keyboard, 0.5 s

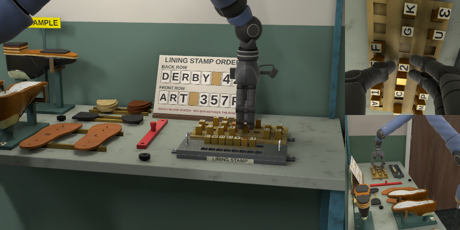R 212 441 1615, 0 100 0, -18 0 -98, 24, tips 0 -24 177, 15 22 178, -15 23 179. Base. Camera 1294, 0 25 97, 100 1 0

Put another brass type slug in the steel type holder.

> a2 f1 s1 q4 x10 thumb 0 5 0 index 0 -7 -1 middle 0 -6 -1
